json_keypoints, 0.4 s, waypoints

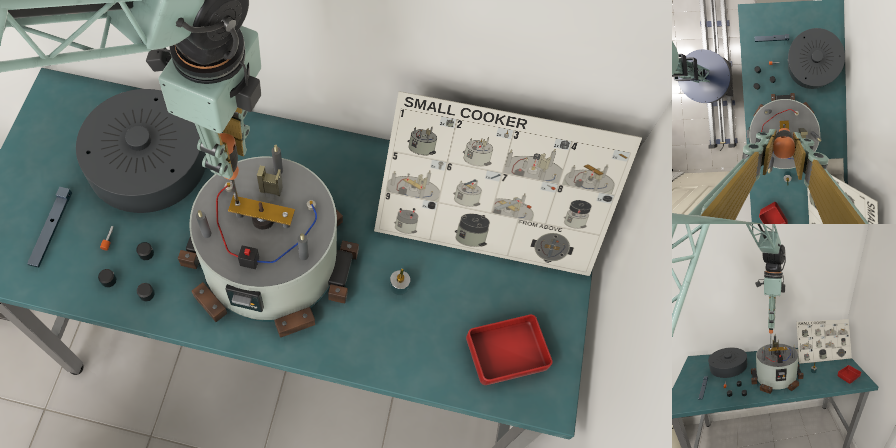R 726 -377 1119, 0 3 -100, 98 -18 0, 32. Base. Camera 168 -679 2141, 43 10 -90, 24 -97 0
{"arm": {"points": [726.0, -379.6, 1239.2, 700.9, -371.9, 1119.3, 751.6, -381.3, 1119.2]}, "base": [0.0, 0.0, 0.000]}

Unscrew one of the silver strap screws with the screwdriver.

{"arm": {"points": [730.7, -378.0, 1237.2, 719.8, -380.4, 1117.3, 737.9, -371.5, 1117.2]}}
